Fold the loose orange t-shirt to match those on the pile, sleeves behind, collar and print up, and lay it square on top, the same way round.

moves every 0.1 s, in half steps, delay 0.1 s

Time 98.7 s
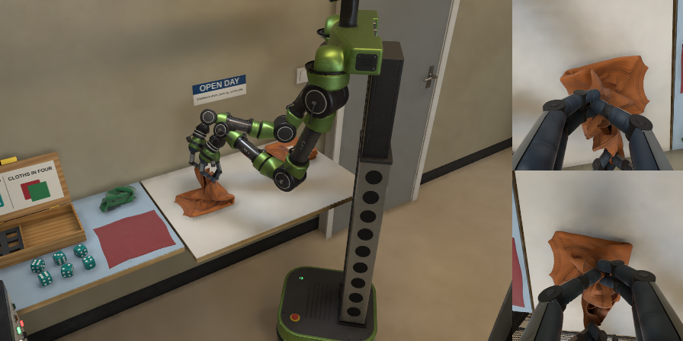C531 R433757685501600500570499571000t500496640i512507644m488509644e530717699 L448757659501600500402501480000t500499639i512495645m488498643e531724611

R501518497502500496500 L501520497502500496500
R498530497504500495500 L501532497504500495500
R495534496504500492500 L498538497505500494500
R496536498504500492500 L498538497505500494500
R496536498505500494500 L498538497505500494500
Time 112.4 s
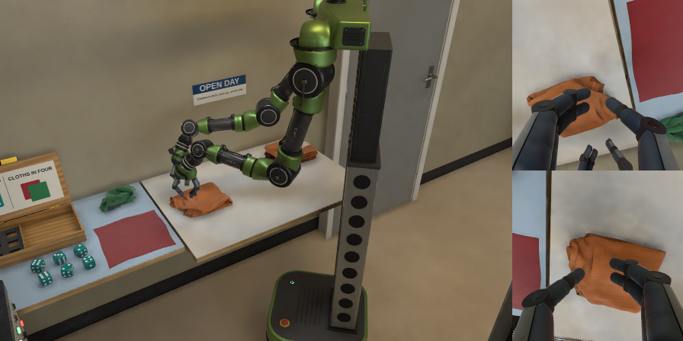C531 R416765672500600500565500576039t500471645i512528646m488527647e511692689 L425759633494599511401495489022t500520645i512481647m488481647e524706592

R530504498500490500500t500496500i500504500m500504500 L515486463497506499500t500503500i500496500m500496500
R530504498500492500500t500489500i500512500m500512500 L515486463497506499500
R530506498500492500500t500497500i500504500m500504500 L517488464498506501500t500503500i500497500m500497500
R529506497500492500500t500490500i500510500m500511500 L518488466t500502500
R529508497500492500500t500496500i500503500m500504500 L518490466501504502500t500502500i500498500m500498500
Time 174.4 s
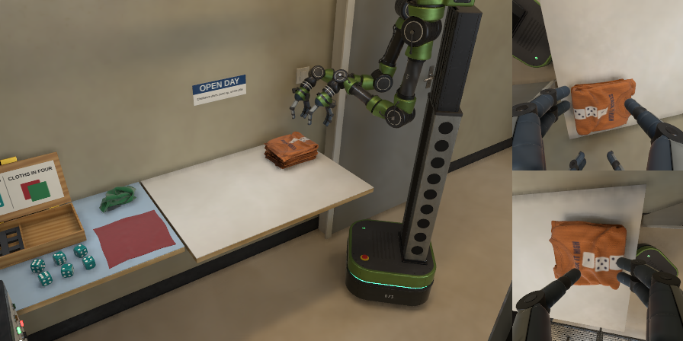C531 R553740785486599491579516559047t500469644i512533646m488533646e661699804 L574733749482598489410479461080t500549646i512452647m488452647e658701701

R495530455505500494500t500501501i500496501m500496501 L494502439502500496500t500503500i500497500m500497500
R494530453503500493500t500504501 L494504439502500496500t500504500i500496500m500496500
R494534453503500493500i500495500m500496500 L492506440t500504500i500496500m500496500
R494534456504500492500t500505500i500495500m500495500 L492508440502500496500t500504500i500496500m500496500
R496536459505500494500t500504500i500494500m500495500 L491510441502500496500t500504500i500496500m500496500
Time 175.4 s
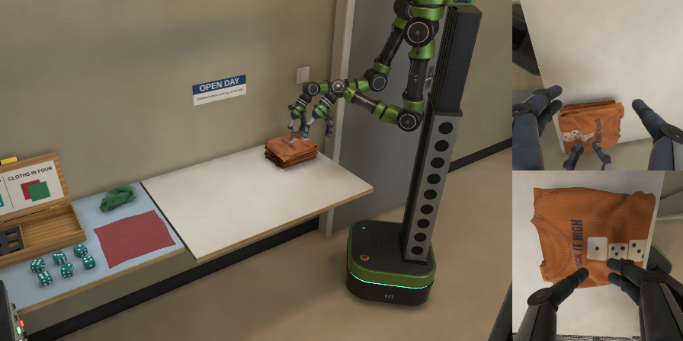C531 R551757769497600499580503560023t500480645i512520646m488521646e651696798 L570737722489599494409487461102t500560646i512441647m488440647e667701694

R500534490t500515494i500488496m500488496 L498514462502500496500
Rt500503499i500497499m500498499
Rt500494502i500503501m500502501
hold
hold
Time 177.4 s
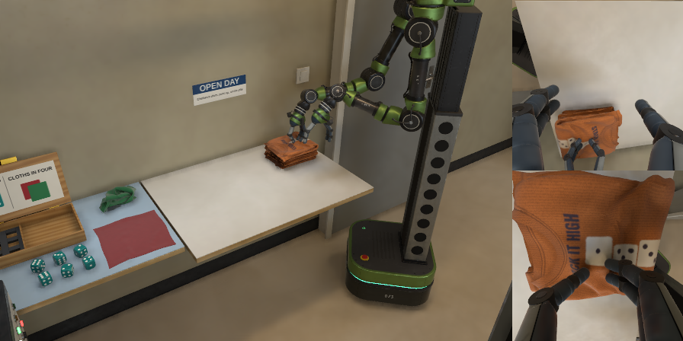C531 R550765767500600500580500560021t500480645i512518646m488518646e647694796 L569739716491599495409490460110t500564646i512437647m488438647e669701693

R502512499
R502512499
R503514501
R503512501
R503514501
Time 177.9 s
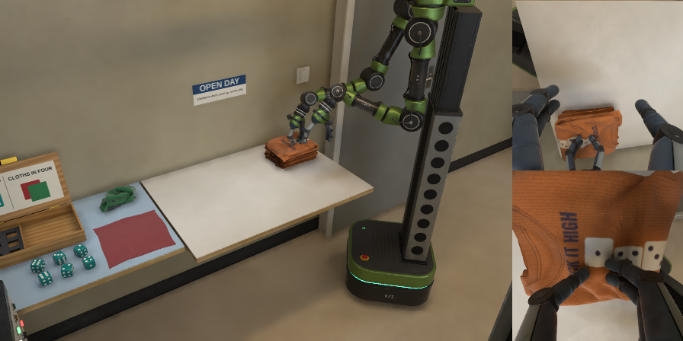C531 R550769767500600500580500560021t500480645i512518646m488518646e647694796 L569739716491599495409490460110t500564646i512437647m488438647e669701693

R503512501
R503514501
R503512501
R503514501
R503512501
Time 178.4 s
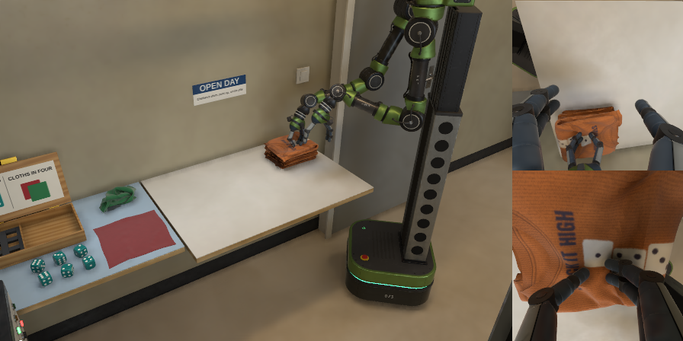C531 R550772767500600500580500560021t500480645i512518646m488518646e646693796 L569739716491599495409490460110t500564646i512437647m488438647e669701693

R501512502
R503498501m500501501
Ri500501501
Rm500502501
hold
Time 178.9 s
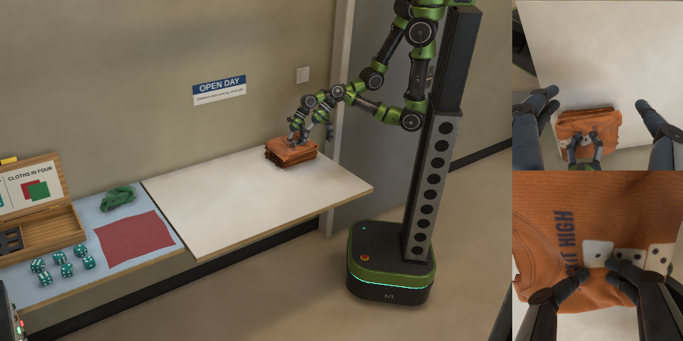C531 R550772767500600500580500560021t500480645i512518647m488518647e646693796 L569739716491599495409490460110t500564646i512437647m488438647e669701693

Rt500500501
Ri500501500
R504498502
R504492502
R503486501
R503480501
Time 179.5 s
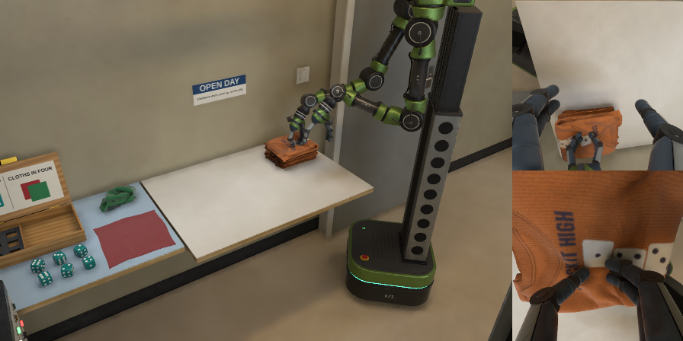C531 R550771767500600500580500560022t500480646i512519647m488519647e646693796 L569739716491599495409490460110t500564646i512437647m488438647e669701693

R503474501
R503468501t500500499m500499500
R503464501t500496499i500504500m500503500
R503456501499500503500
R504448502498500504500t500495500i500505500m500505500
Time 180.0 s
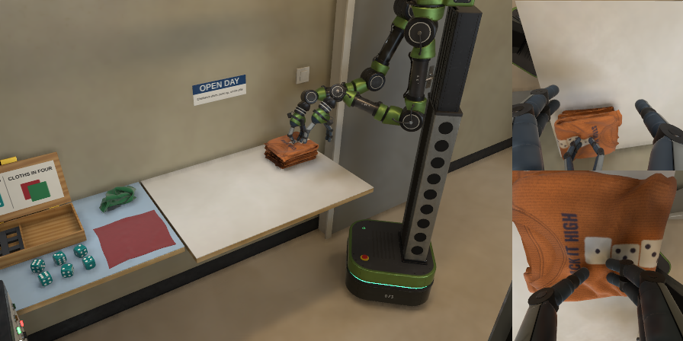C531 R551765767500600500580500560025t500478645i512521647m488520647e648694796 L569739716491599495409490460110t500564646i512437647m488438647e669701693

R509440503496500508500t500492500i500507500m500508500
R516436506494500509500t500495500i500505500m500506500
R522430507494500512500t500489500i500511500m500512500
R529428507492500513500t500496500i500505500m500504500
R535426508492500513500t500489500i500511500m500511500
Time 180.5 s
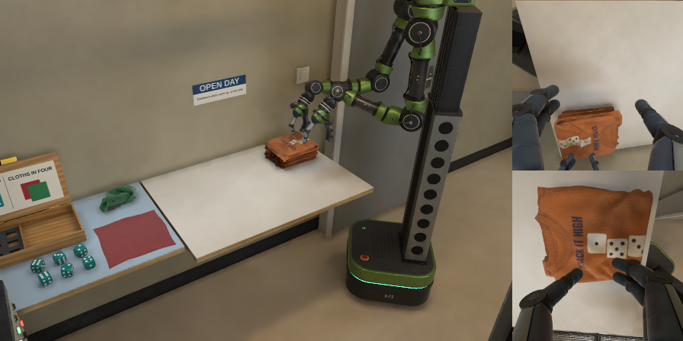C531 R553752768493600496580508559045t500468645i512530647m488531647e654697798 L569739716491599495409490460110t500564646i512437647m488438647e669701693

R540428509490500514500t500496500i500504500m500504500
R543430509490500514500t500489500i500511500m500512500
R546434510492500513500t500496500i500504500m500504500
R545440508494500512500t500489500i500511500m500511500
R542450508494500509500t500496500i500505500m500504500
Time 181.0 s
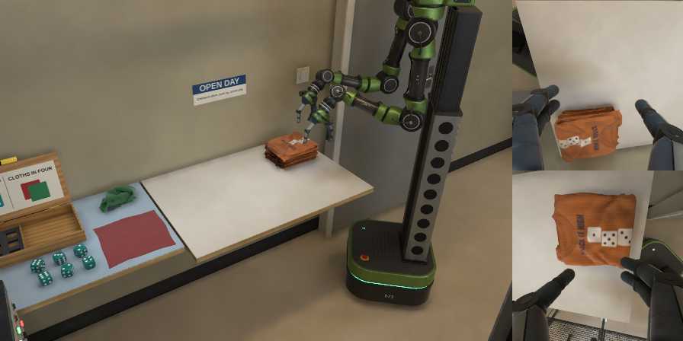C531 R561736770482598490579520558066t500458645i512541647m488541647e667700801 L569739716491599495409490460110t500564646i512437647m488438647e669701693

R536460507496500508500t500489500i500512500m500511500
R528470505496500505500t500483500i500517500m500517500
R517482503t500483500i500517500m500517500
R508492502i500511499m500511499
hold
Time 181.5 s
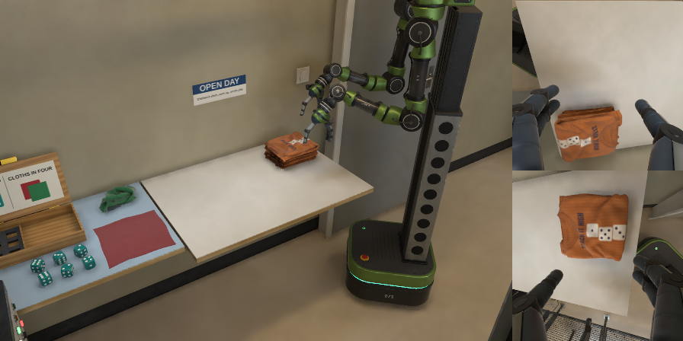C531 R567729771478597487578526558105t500438646i512561647m488561648e675701803 L569739716491599495409490460110t500564646i512437647m488438647e669701693

hold
hold
hold
hold
hold
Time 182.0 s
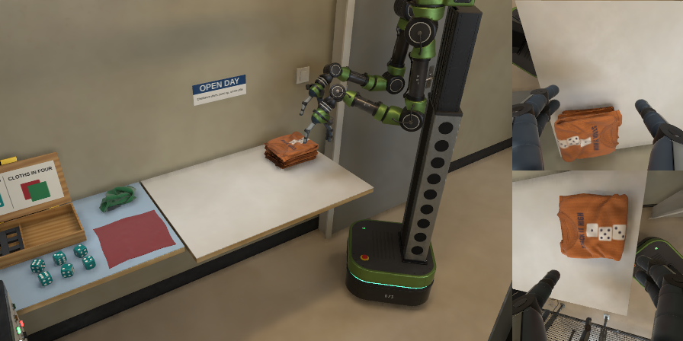C531 R567729771478597487578526558110t500436646i512563646m488563647e675701803 L569739716491599495409490460110t500564646i512437647m488438647e669701693

hold
hold
hold
hold
hold
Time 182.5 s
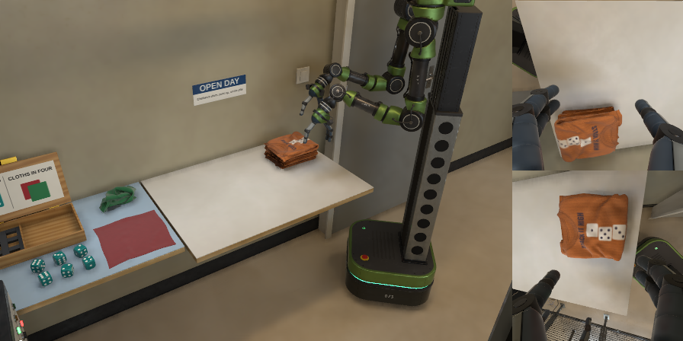C531 R567729771478597487578526558110t500436646i512563646m488563647e675701803 L569739716491599495409490460110t500564646i512437647m488438647e669701693

done
